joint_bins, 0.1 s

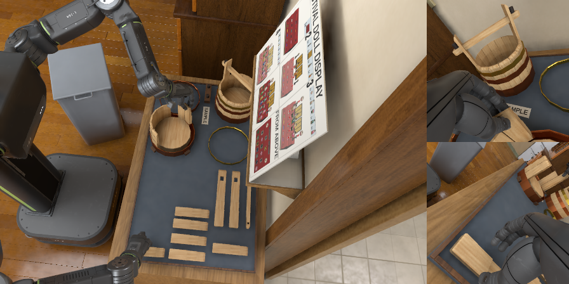R joints 78 69 -95 89 124 -58 -90, 491 -317 47, 16 0 -99, -3 100 0, 38, tips 13 14 105, 20 64 106, 5 65 105, -8 34 55, -18 33 50. L joints 113 34 -123 104 63 -75 127, 586 176 159, 18 -13 -98, -68 -74 -3, 2, tips 12 -31 105, 21 -45 106, 5 -46 106, -9 -36 47, -18 -35 43. Torso joints 620. Base. Camera 669 -495 1183, 2 46 -89, 99 8 6

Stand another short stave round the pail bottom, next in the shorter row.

127 128 128 128 128 129 128 119 128 128 128 128 128 128 128 128 128 128 128 128 128 128 128 128 127 126 128 128 129 129 0 128 128 128 128 128 128 128 128 128 128 128 128 128 128 128 128 128 128 128
